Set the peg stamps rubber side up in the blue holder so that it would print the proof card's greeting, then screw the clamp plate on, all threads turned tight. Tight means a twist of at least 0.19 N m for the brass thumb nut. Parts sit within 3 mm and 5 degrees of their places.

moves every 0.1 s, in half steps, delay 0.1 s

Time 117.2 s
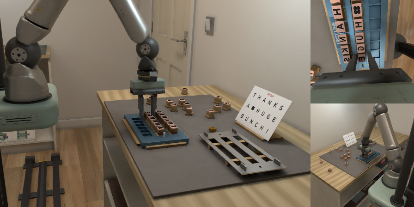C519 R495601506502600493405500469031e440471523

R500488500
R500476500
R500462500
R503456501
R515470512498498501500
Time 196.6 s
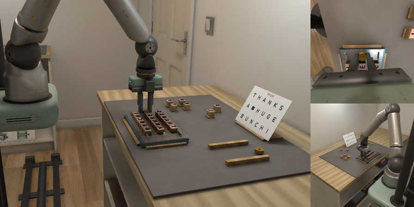C519 R493600514500600500596500529023e437472496

R500500500500604500500
R500500500500588500500
R500500500500516500510
R500500500500438500508
R499500498500404500500
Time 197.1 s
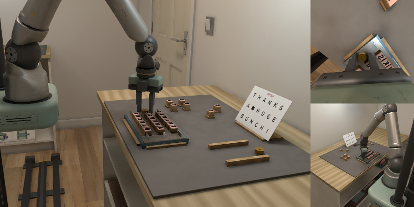C519 R493600514500600500597500476033e437470503

R500500500500396500500
R500500500500396500500
R500500500500396500500
R500500500500398500500
R500500500500412500495
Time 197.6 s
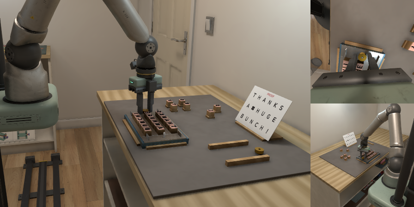C519 R493600514500600500574500567031e437473494

R500500500500484500500
R500500500500562500473
R501498502500598500500
R500498500500604500500
R500498500500604500500
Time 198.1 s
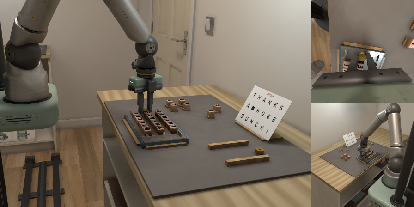C519 R493600514500600500583500555024e437472495

R500498500500604500491
R500498500500602500500
R500498500498588501490
R500498500500516500500
R500498500500440500510
